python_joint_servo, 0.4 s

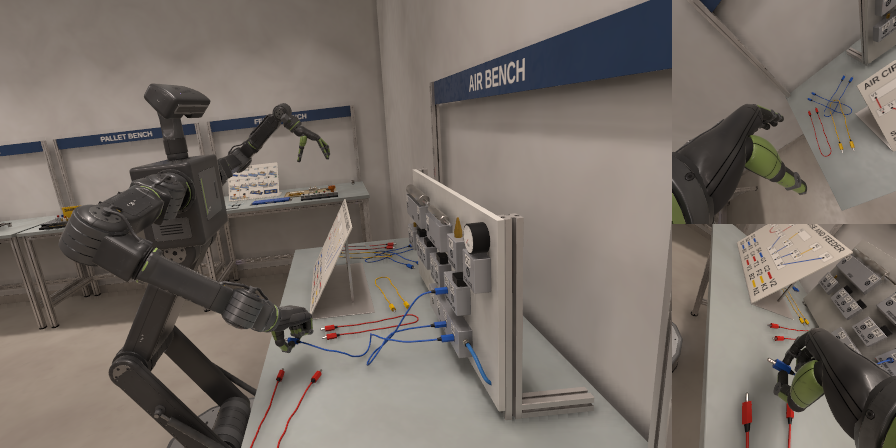R joints 59 91 -98 99 -23 34 76, 356 -389 56, 16 17 -97, 54 81 23, 2, tips 18 34 106, 18 57 107, 7 45 63, -10 42 56, -22 42 51. L joints 106 86 -69 104 89 -91 18, 404 448 412, -1 -1 -100, -100 1 1, 96, tips 15 12 123, 21 -106 124, 4 -106 125, -13 -107 122, -28 -104 102. Torso joints 456. Base. Camera 489 -1225 554, -1 97 -25, 99 -2 -11
right.servo_j([1.032, 1.588, -1.702, 1.730, -0.404, 0.585, 1.325])
right.gripper.move(0.002)
right.move_thumb(0.018, 0.034, 0.106)
right.move_index(0.018, 0.057, 0.107)
right.move_middle(0.007, 0.045, 0.063)
right.move_ring(-0.010, 0.042, 0.056)
right.move_little(-0.022, 0.042, 0.051)
left.servo_j([1.857, 1.504, -1.196, 1.819, 1.561, -1.595, 0.308])
left.gripper.move(0.096)
left.move_thumb(0.015, 0.012, 0.123)
left.move_index(0.021, -0.106, 0.124)
left.move_middle(0.004, -0.106, 0.125)
left.move_ring(-0.013, -0.107, 0.122)
left.move_little(-0.028, -0.104, 0.102)
torso.move(0.456)
base.move(0.000, 0.000, 0.000)

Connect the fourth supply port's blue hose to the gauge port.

right.servo_j([1.006, 1.559, -1.721, 1.574, 0.269, 0.557, 0.793])
right.gripper.move(0.000)
right.move_thumb(0.019, 0.041, 0.102)
right.move_index(0.019, 0.050, 0.104)
right.move_ring(-0.010, 0.044, 0.055)
